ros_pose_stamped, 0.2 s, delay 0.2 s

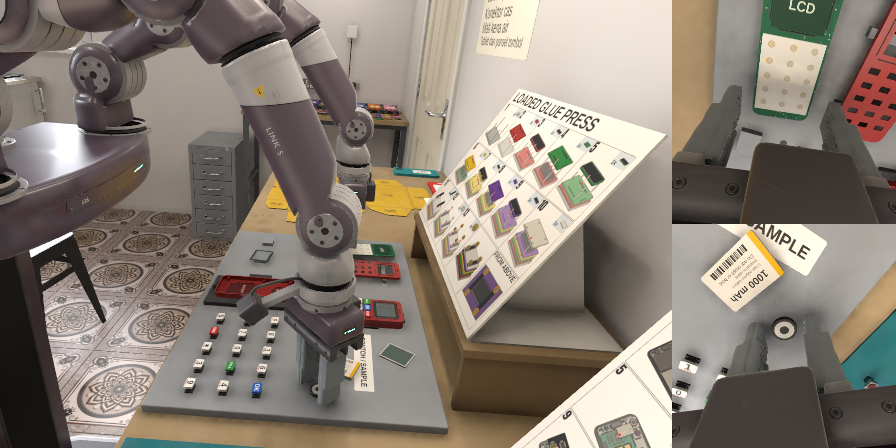R 496 -234 870, 0 0 -100, 64 -77 0, 34. L 531 176 894, 1 0 -100, 7 -100 0, 70. Base. Camera 502 -679 1274, 0 92 -39, 100 3 7
right_pose: {position: {x: 0.4957, y: -0.2340, z: 0.8696}, orientation: {x: -0.940, y: -0.340, z: 0.001, w: 0.001}}
right_gripper: {position: 0.0340}
left_pose: {position: {x: 0.5312, y: 0.1755, z: 0.8938}, orientation: {x: 0.999, y: 0.034, z: 0.005, w: 0.001}}
left_gripper: {position: 0.0700}
base: {forward: 0.0000, left: 0.0000, turn_left: 0.000}

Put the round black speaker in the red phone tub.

right_pose: {position: {x: 0.4961, y: -0.2333, z: 0.8656}, orientation: {x: -0.940, y: -0.340, z: 0.000, w: 0.000}}
left_pose: {position: {x: 0.5311, y: 0.1756, z: 0.8938}, orientation: {x: 0.999, y: 0.034, z: 0.005, w: 0.002}}
base: {forward: 0.0001, left: 0.0001, turn_left: 0.000}
